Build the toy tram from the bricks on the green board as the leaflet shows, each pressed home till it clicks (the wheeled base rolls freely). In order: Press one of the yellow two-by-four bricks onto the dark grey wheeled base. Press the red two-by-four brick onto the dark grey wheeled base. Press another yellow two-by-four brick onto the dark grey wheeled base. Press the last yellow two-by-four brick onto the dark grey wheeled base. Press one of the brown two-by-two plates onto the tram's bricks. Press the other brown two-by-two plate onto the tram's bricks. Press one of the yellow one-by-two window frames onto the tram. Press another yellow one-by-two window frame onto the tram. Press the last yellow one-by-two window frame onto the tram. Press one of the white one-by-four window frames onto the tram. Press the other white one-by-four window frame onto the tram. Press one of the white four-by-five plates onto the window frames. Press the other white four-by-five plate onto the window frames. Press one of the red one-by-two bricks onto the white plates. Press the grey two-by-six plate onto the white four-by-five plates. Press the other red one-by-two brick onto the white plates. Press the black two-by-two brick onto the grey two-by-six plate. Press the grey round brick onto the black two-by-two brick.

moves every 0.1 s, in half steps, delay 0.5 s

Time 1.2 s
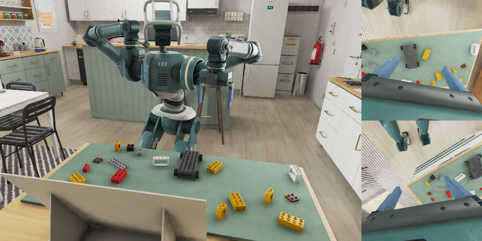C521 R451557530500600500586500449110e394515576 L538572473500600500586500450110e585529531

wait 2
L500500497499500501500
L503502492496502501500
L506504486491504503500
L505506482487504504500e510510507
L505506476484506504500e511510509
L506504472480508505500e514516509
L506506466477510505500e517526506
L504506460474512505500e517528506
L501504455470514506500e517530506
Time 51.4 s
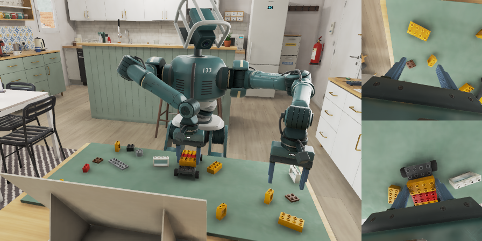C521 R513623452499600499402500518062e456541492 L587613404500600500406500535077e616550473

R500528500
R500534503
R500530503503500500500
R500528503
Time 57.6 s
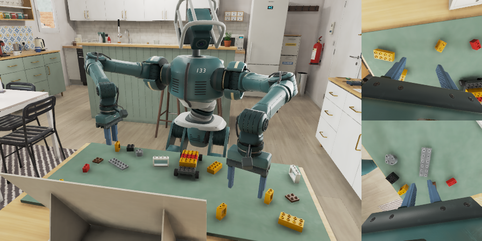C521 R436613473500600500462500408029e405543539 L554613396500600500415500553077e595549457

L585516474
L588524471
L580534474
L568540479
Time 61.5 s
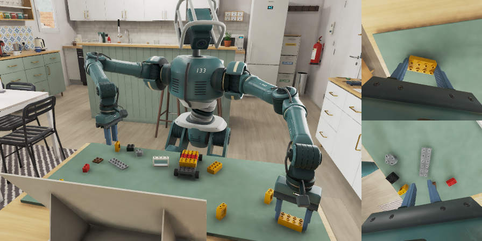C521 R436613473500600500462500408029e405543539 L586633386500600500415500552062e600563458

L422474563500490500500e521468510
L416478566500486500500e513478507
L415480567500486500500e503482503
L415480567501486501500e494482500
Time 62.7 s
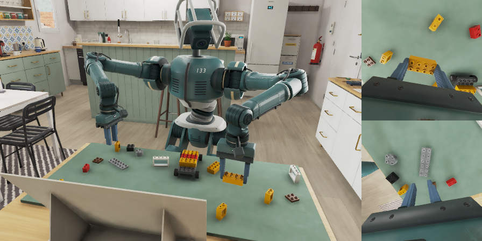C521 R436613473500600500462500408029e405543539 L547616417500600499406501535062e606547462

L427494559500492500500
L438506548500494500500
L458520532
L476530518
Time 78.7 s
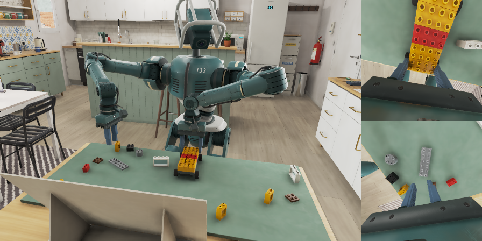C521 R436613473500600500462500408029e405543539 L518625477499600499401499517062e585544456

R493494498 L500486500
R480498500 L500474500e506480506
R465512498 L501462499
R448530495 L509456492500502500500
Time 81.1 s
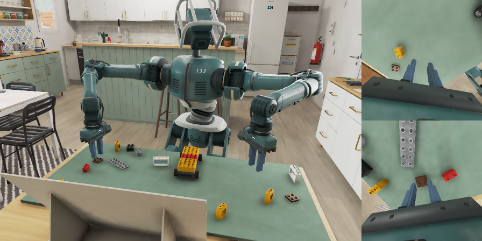C521 R420627471500600500462500408029e402552541 L571613426499600500463499593029e628550475

hold
hold
R500502500
R499506501
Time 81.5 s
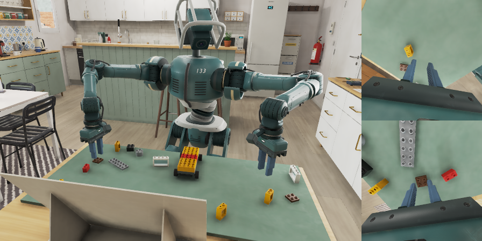C521 R420627471500600500462500408029e402552541 L576613421500600500466500594029e628551475

R499512501
R497516500
R497518500
R499518501
R500512500
R500508500
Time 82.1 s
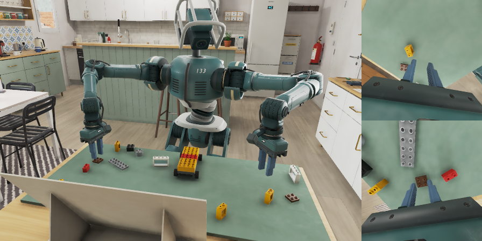C521 R420628471500600500462500408029e402552541 L576613421500600500466500594029e628551475

hold
hold
R500504500500502500484
hold
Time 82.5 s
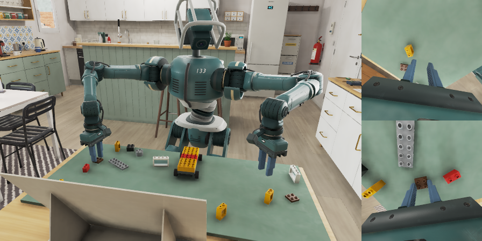C521 R419632471500600500462500408029e402554540 L576613421500600500466500594029e628551475

hold
hold
hold
hold
R500494500
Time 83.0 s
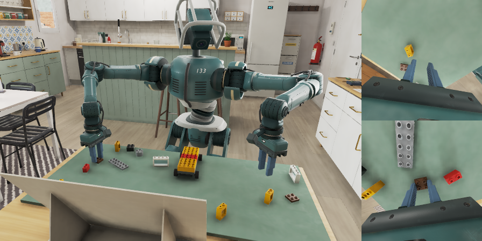C521 R419632471500600500461500408025e402554540 L576613421500600500466500594029e628551475

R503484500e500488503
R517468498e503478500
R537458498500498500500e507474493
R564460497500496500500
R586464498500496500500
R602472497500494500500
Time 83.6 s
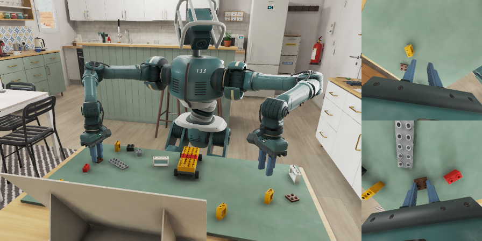C521 R419632471500600500461500408024e402554540 L576613421500600500466500594029e628551475

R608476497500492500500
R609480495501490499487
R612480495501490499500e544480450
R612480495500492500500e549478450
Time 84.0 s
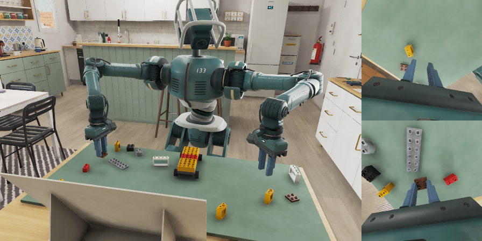C521 R427624471500600500462500407024e404549539 L576613421500600500466500594029e628551475

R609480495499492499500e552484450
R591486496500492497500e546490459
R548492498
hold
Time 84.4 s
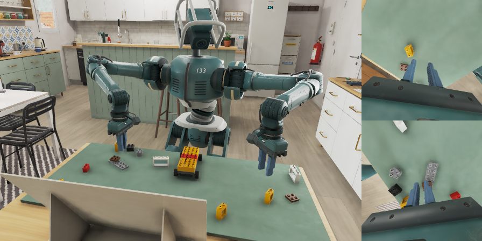C521 R449619470500600500467500405012e410545531 L576613421500600500466500594029e628551475

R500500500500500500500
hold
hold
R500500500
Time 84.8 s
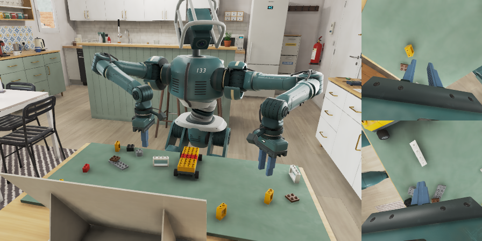C521 R472615469500600500473500404000e421541521 L576613421500600500466500594029e628551475

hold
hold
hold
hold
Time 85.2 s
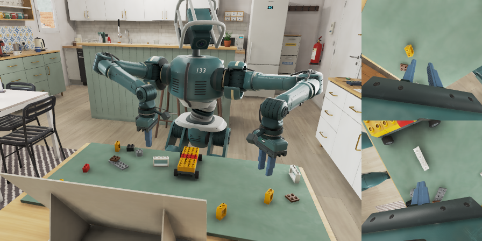C521 R474614469500600500474500403000e422541520 L576613421500600500466500594029e628551475

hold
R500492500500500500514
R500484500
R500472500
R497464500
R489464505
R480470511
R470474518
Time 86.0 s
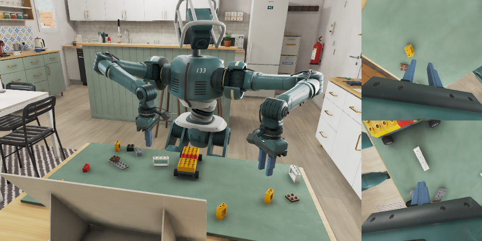C521 R474614469500600500474500403002e422541520 L576613421500600500466500594029e628551475

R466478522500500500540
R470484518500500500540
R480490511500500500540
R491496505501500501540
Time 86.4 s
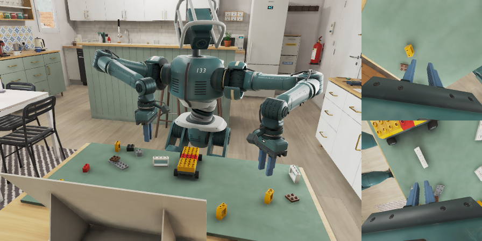C521 R473607470500600500474500403014e421538522 L576613421500600500466500594029e628551475

R497500503501500501540
R500500500500500500540
R500500500500500500534
hold
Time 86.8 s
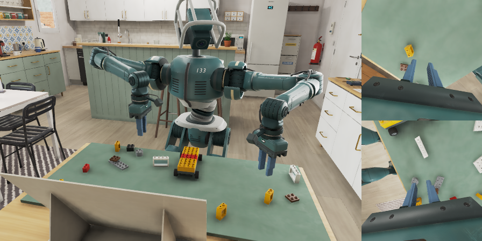C521 R466602474500600500474500403029e416536528 L576613421500600500466500594029e628551475

hold
hold
hold
R496500501500496500500
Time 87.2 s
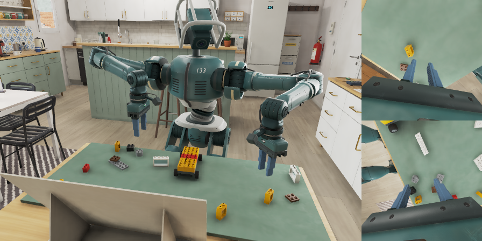C521 R465602474500600500474500403065e415536529 L576613421500600500466500594029e628551475

R494500503500488500500
R493500504500476500500
R491500505500464500500
R491500505500452500500
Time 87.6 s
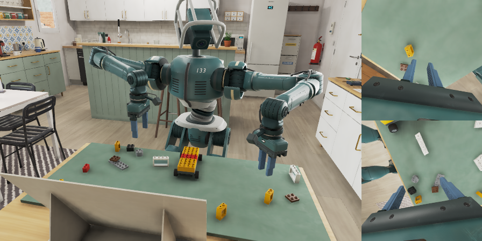C521 R465602474500600500474500403090e415536529 L576613421500600500466500594029e628551475

R491500505500442500500e491504508
R491500505500436500500e491504508
R489500505500434500500e491508508
R489500505500434500500e490508510
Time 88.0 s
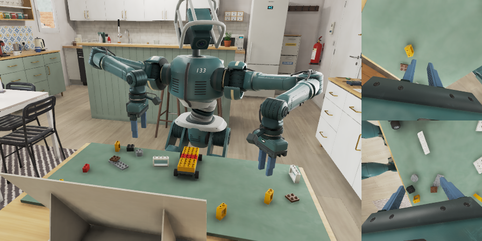C521 R464602475500600500483500401090e414537529 L576613421500600500466500594029e628551475

R491500505500434500500
R491500505500434500500
R490502507500434500500
R490500507500434500500
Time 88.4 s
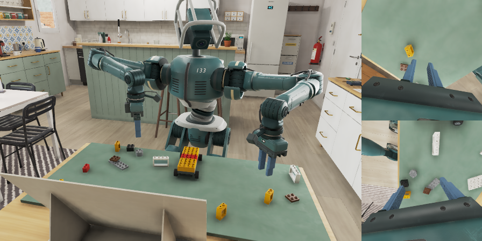C521 R462602476500600500524500403090e412538531 L576613421500600500466500594029e628551475

R491500505500438500500
R490500504500446500500
R490500504500458500500
R491500505499472501500
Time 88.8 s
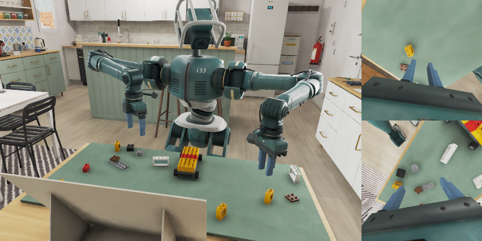C521 R460602477500600500567500426090e410540533 L576613421500600500466500594029e628551475

R493500504499484501500
R497500503500492500500
hold
hold
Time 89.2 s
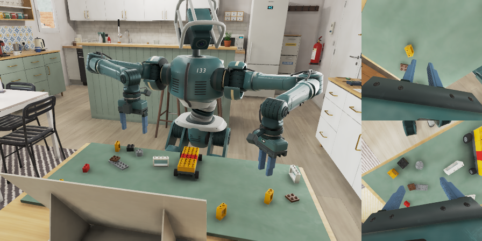C521 R458602479501600500593499462090e408543534 L576613421500600500466500594029e628551475

hold
hold
R500500500501500501500
hold
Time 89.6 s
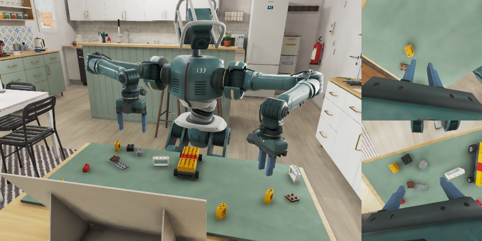C521 R456602479500600499597500477090e407543536 L576613421500600500466500594029e628551475

hold
hold
hold
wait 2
R494504497500500500460
